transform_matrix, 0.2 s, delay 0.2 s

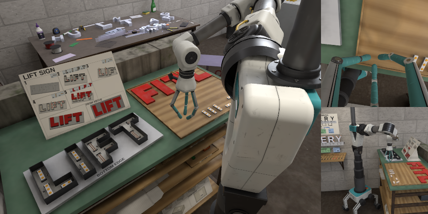R 213 -389 932, 0 0 -100, -84 -55 0, 21, tips 0 -17 200, 15 8 200, -15 8 200. Base. Camera 98 352 1549, 23 -76 -60, -96 -27 -3
matrix: 0.549 -0.836 0.003 0.213 -0.836 -0.549 0.002 -0.389 0.000 -0.003 -1.000 0.932; gripper: 0.021; thumb: 0.000 -0.017 0.200; index: 0.015 0.008 0.200; middle: -0.015 0.008 0.200
base: 0.000 0.000 0.000

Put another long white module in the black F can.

matrix: 0.729 -0.684 0.001 0.142 -0.684 -0.729 -0.001 -0.474 0.002 0.000 -1.000 0.929; thumb: 0.000 -0.017 0.199; index: 0.015 0.009 0.200
